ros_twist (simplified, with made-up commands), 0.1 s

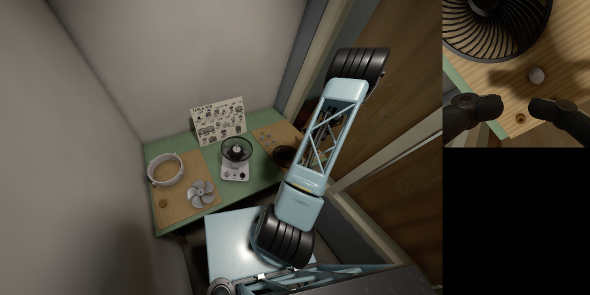R 568 -524 906, 9 -3 -100, 95 -29 10, 25, tips 0 -25 158, 30 125 157, 0 23 160, -30 125 157. Base. Camera 15 191 1700, 61 -10 -78, -16 -99 0

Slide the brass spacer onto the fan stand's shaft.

twist: {linear: {x: -0.008, y: -0.160, z: -0.036}, angular: {x: 0.01, y: -0.01, z: 0.68}}
gripper: {position: 0.025}
thumb: {thumb_x: 0.000, thumb_y: 0.000, thumb_z: 0.000}
index: {index_x: 0.000, index_y: 0.000, index_z: 0.000}
middle: {middle_x: 0.000, middle_y: 0.000, middle_z: 0.000}
ring: {ring_x: 0.000, ring_y: 0.000, ring_z: 0.000}
cmd_vel: {linear: {x: 0.000, y: 0.000}, angular: {z: 0.00}}
